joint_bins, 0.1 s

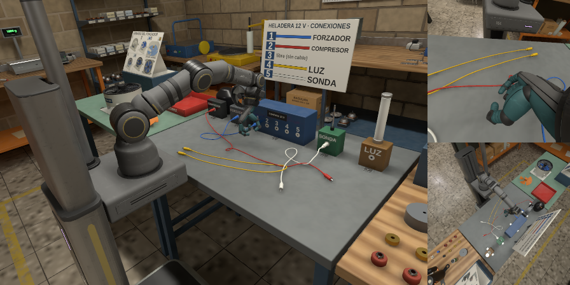R joints 13 63 20 53 -25 94 -130, 517 -93 66, 3 -54 -84, -78 51 -36, 13, tips 14 22 90, 14 57 91, 6 36 63. Torso joints 554. Base. Camera -267 -784 573, 57 68 -46, 74 -67 -9

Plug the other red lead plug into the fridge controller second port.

128 128 128 128 128 128 128 40 128 128 128 128 128 128 128 128 128 128 128 103 128
